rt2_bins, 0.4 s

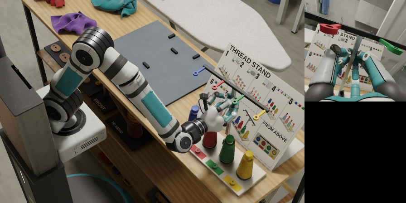R 513 -393 1093, 100 5 2, 6 -81 -58, 11, tips 0 -23 146, 9 -2 147, 5 7 147, -5 8 148, -20 -8 146. Base. Camera -344 -1069 2259, 41 54 -74, 80 -60 0

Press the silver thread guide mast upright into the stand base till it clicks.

0 127 126 123 130 130 127 231 128 128 128 128 128 128 128 128 128 128 127 128 128 128 128 128 128 128
